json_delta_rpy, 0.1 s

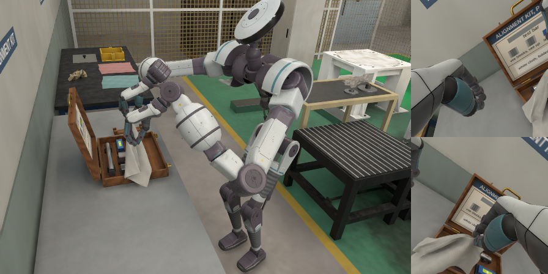R 657 -200 293, 15 -5 -99, 95 -27 16, 0, tips 22 48 153, 31 64 155, 5 58 153. L 721 10 292, 16 -4 -99, -95 26 -16, 0, tips 20 -50 152, 31 -64 155, 5 -63 154. Base. Camera 1146 1071 950, -51 -70 -49, -82 57 4

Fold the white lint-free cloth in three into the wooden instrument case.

{"right": {"position": {"x": -8.7, "y": -20.8, "z": -0.7}}, "left": {"position": {"x": -8.0, "y": -20.0, "z": -0.3}}}
